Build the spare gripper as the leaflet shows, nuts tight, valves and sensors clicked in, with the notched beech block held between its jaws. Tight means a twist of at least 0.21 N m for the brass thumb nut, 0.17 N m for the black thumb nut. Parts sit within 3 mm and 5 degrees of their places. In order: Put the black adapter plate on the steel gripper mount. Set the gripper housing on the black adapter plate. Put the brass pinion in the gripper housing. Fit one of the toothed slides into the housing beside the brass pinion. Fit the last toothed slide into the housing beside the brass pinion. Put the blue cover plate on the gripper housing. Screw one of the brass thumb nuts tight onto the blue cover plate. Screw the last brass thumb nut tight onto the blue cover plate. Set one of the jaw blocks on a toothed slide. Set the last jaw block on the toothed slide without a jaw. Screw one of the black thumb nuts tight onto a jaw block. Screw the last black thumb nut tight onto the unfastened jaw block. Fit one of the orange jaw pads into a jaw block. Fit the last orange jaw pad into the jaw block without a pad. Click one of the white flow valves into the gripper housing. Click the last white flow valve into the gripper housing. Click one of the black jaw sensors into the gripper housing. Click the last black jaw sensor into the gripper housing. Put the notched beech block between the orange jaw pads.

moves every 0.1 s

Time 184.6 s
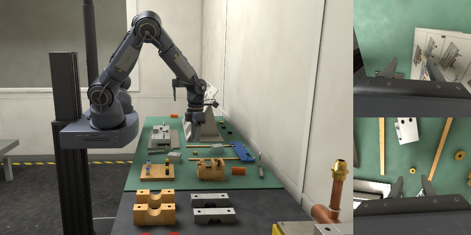C514 R518595537500600500530500404042e471479510 L505575665500600500600500503068e445464660

hold
R499511499
R499522499
R499530499
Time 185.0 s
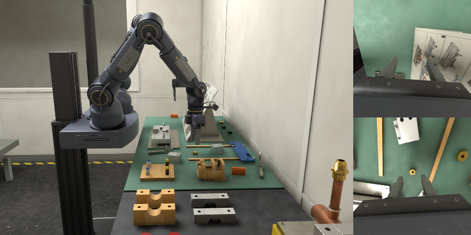C514 R518599536500600500530500404042e474481511 L505575665500600500600500503068e445465660

R499531499
R499527499
R499519500
R499509500
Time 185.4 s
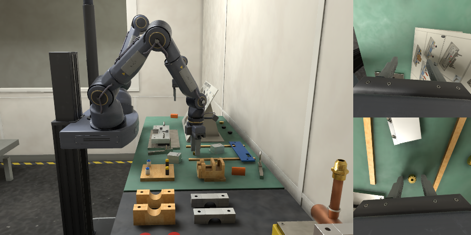C514 R518610536500600500530500404042e480487512 L505575665500600500600500503068e445464660

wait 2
R499499500500500500460
R499499500500500500460
R499500500500500500460
hold
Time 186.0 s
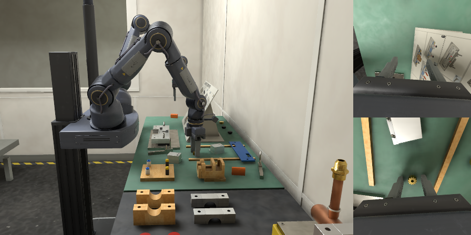C514 R518611536500600500529500404042e481487512 L505575665500600500600500503068e445464660

R499499500500500500460
hold
hold
hold
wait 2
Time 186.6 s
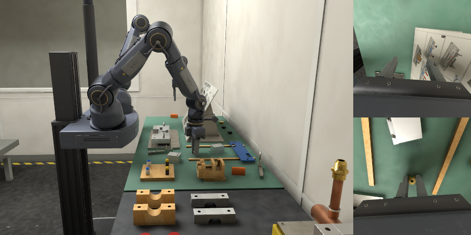C514 R518611536500600500529500404017e481487512 L505575665500600500600500503068e445464660

R498489500
R497479502500498500500e488490493
R493473510500493500500
R486475518500487500500
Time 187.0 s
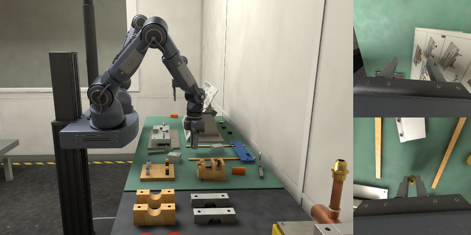C514 R516603539500600500536500407017e477484511 L505574665500600500600500503068e445464660

R477481532500477500500
R470488543500470500500
R465491551500464500500
R464492551501464500500
